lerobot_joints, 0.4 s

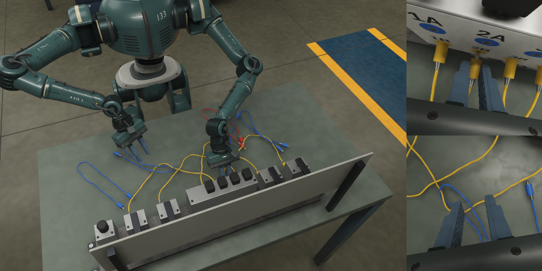R joints 105 45 -124 120 61 -45 58, 469 -134 139, 43 25 -87, 50 -87 0, 28. L joints 63 25 -77 76 41 -68 57, 620 133 55, 49 3 -87, 3 -100 -2, 13. Torso joints 483. Base. Camera 1151 -148 1056, -59 21 -78, 34 94 0
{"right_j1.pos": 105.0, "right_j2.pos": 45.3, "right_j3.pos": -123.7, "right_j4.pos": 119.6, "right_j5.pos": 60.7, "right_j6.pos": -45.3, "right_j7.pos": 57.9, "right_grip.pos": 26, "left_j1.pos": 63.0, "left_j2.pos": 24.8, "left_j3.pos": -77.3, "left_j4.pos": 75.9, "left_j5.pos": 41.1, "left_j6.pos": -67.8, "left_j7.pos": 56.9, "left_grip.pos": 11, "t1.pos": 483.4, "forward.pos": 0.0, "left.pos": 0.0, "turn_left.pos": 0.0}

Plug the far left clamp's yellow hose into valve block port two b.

{"right_j1.pos": 106.4, "right_j2.pos": 51.0, "right_j3.pos": -127.1, "right_j4.pos": 115.1, "right_j5.pos": 90.8, "right_j6.pos": -34.1, "right_j7.pos": -1.8, "right_grip.pos": 26, "left_j1.pos": 63.8, "left_j2.pos": 22.2, "left_j3.pos": -76.9, "left_j4.pos": 70.1, "left_j5.pos": 42.2, "left_j6.pos": -66.0, "left_j7.pos": 54.0, "left_grip.pos": 0, "t1.pos": 483.9, "forward.pos": -0.3, "left.pos": 0.0, "turn_left.pos": 0.0}
